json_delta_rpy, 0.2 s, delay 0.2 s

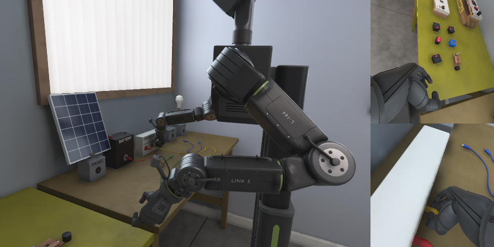R 543 -435 35, 48 32 -81, -28 -82 -49, 1, tips 13 30 90, 17 48 92, 5 38 53, -9 36 47, -19 35 43. L 282 320 127, 72 -55 -43, -14 -72 68, 12, tips 14 -22 90, 14 -57 92, 5 -36 63, -8 -34 55, -18 -33 50. Base. Camera 41 816 477, 23 -95 -21, -97 -24 4

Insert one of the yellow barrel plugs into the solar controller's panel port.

{"right": {"position": {"x": 0.5, "y": -0.2, "z": 0.2}, "grip": 0.06, "thumb": {"thumb_x": 0.3, "thumb_y": -2.3, "thumb_z": -0.2}, "index": {"index_x": 0.0, "index_y": 2.1, "index_z": -0.1}}, "left": {"position": {"x": 0.4, "y": 0.0, "z": -0.1}, "grip": 0.16}}
